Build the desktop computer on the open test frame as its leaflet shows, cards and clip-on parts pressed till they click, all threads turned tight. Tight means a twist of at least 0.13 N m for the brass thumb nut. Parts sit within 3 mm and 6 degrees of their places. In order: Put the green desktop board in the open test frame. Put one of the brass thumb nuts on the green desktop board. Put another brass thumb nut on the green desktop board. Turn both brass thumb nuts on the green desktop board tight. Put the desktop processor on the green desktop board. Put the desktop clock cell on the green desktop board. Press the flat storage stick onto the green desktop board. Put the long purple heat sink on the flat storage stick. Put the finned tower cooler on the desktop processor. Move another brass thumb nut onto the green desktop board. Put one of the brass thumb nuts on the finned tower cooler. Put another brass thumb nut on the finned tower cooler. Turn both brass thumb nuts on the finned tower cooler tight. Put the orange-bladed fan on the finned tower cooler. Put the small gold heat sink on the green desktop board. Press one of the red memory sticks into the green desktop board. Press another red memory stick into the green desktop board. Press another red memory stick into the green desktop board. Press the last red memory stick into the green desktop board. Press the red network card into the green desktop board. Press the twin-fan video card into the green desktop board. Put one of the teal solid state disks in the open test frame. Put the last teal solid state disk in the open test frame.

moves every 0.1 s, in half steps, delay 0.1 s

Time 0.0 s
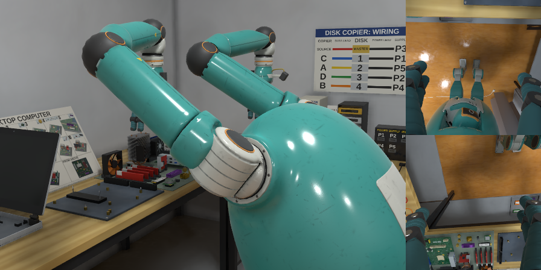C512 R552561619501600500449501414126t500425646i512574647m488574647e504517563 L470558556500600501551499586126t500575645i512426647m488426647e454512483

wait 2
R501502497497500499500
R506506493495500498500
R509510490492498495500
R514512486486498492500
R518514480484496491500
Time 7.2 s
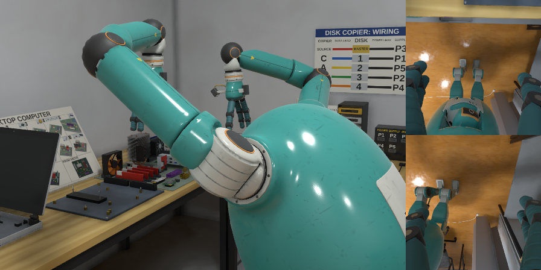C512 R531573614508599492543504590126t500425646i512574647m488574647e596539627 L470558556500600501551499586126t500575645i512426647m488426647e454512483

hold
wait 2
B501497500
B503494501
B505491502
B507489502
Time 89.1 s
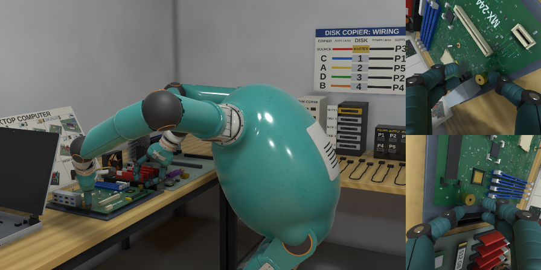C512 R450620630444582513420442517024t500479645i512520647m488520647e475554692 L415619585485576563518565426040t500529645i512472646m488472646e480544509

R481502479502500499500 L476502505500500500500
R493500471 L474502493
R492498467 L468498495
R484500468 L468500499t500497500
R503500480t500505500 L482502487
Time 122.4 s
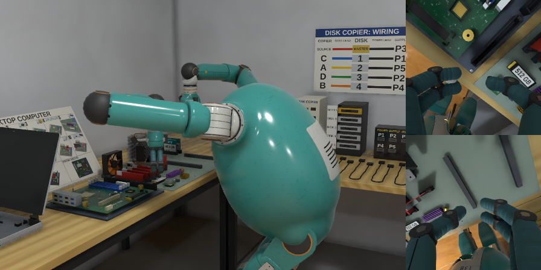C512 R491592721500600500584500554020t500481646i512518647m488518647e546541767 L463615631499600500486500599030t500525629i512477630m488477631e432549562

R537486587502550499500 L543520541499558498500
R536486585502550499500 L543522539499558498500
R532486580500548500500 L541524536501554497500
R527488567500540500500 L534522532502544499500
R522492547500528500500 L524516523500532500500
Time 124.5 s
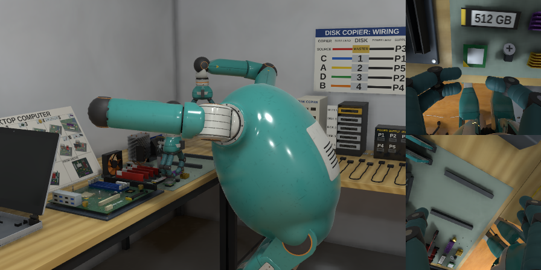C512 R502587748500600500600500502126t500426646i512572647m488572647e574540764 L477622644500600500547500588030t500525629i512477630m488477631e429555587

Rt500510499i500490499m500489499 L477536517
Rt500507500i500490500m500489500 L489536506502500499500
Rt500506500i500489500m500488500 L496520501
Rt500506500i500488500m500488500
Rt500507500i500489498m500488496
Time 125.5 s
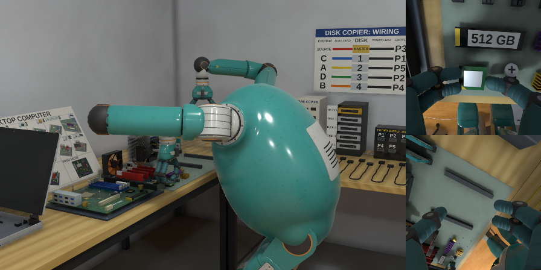C512 R502587748500600500600500502061t500454645i512533635m488531632e574540764 L472629647501600501547499588030t500525629i512477630m488477631e429561586

Rt500512487i500497499
Rt500511490i500496499
Rt500508495i500497500
Rt500506498
Rt500505500
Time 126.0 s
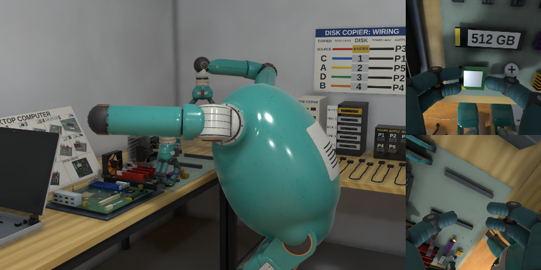C512 R502587748500600500600500502036t500471630i512524630m488524631e574540764 L472629647501600501547499588030t500525629i512477630m488477631e429561586

Lt500497500i500503500m500503500
Lt500495500i500505500m500505500
Lm500505500
Lt500497500i500505500m500505500
Lt500497500i500505500m500505500
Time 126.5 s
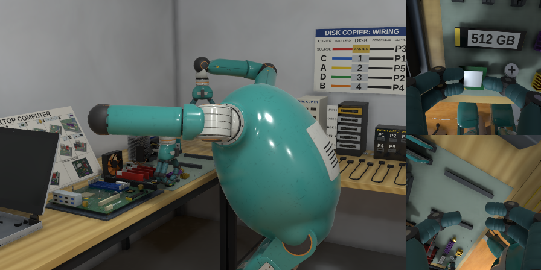C512 R502587748500600500600500502030t500476630i512523631m488523631e574540764 L472629647501600501547499588022t500521629i512481630m488481631e429561586

Lt500497500i500505500m500505500
Lt500497500i500505500m500505500
Lt500496500i500505500m500505500
L500502500t500496500i500505500m500505500
Lt500496500i500505500m500505500
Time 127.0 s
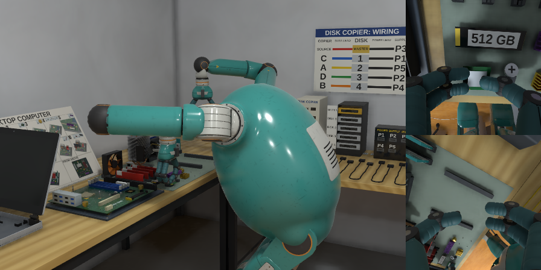C512 R502587748500600500600500502030t500476630i512523631m488523631e574540765 L472629647501600501547499588011t500516630i512488631m488488631e429561586

L500504500t500496500i500501500m500501500
Lt500496500
L500502500t500496500m500499499
Lt500496500
Lt500496501i500499500
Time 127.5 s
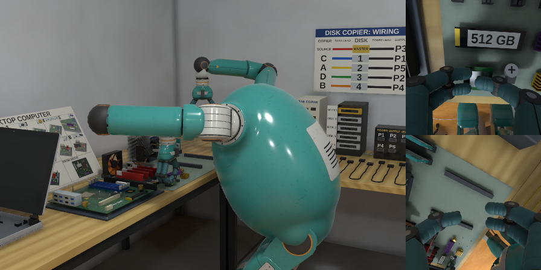C512 R502587748500600500600500502030t500476630i512523631m488523631e574540765 L472630647501600501547498588003t500510629i512490631m488490631e429561586

Lt500497501
L500502500t500501500i500503499m500502500
Lt500499499i500505498m500504499
Lt500498498i500506498m500505498
hold
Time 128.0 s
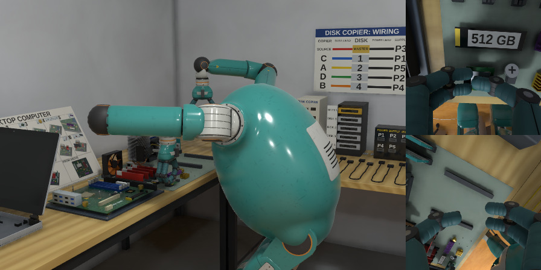C512 R502587748500600500600500502030t500476630i512523631m488523631e574540765 L472630647501600501547499588000t500506628i512492630m488492630e429561586

Lt500498499m500503499
Lt500498499i500502499
Li500502499m500502499
Lm500502499
Li500502499
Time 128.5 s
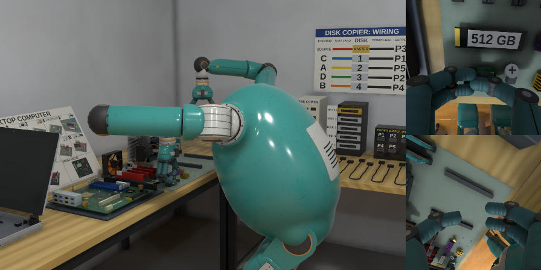C512 R502587748500600500600500502030t500476630i512523631m488523631e574540764 L472630647501600501547499588000t500504627i512495629m488495629e429561586

L500498500
L500488500
L495476498i500502499
L473468485t500498499
L448466468
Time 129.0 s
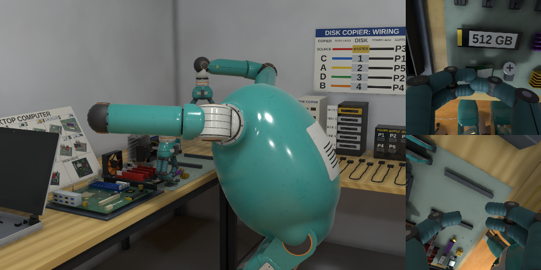C512 R502587748500600500600500502030t500476630i512523631m488523631e574540764 L471626647501600501547499588000t500504627i512495629m488495629e429559585

L422472457
L406480448498500501500
L400486444m500502499
L398488444e521484415
L397492443t500501502i500500501m500500501e524484422
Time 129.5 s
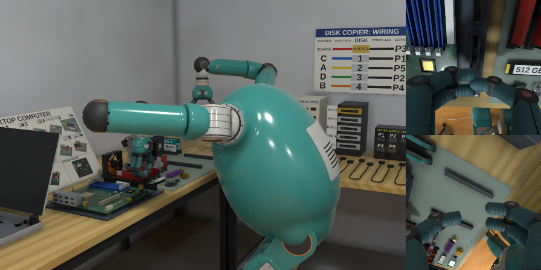C512 R502587748500600500600500502030t500476630i512523631m488523631e574540764 L448620634501600501547499588000t500504627i512495629m488495629e431555563

L397494443
L399496442498502501500t500501501
L398498444t500499500
L399500446t500499499i500502499m500501499
L403506447t500497498i500503498m500503498
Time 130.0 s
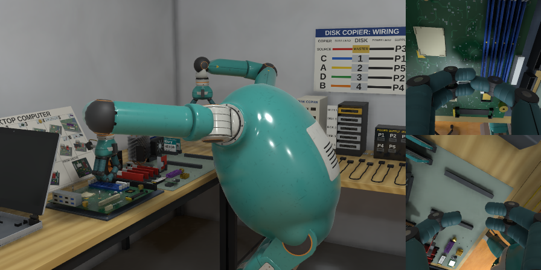C512 R502587748500600500600500502030t500476630i512523631m488523631e574540764 L417619617501600501548499588000t500505629i512495630m488494630e438553546

L424522458t500499500i500501500m500501500
L453538473
L478530487i500501500
L492512497
hold
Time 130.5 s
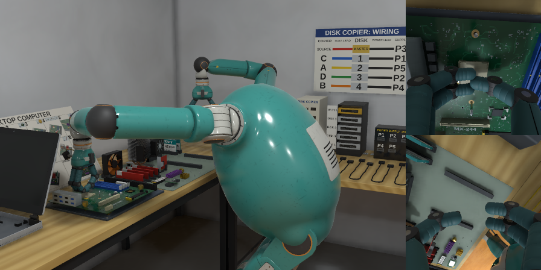C512 R502587748500600500600500502030t500476630i512523631m488523631e574540765 L406625611501600500548499588000t500505629i512495631m488495630e438556544

Lm500501499
hold
L503490501t500503500i500497500m500497500
L505478502t500511501i500490500m500490500
L529472515t500517501i500485500m500485501e502478499
L558472529498500501500t500515501i500486500m500487500e500480506
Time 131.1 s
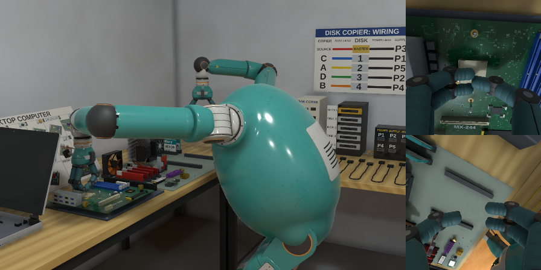C512 R502587748500600500600500502030t500476630i512523631m488523631e574540765 L406623611500600500548500588000t500508629i512492630m488491630e438555544

L585480543t500509500e493488515
L600490550496500501500m500496500
L605496552
L608498553498500501500
L608500553498500501500
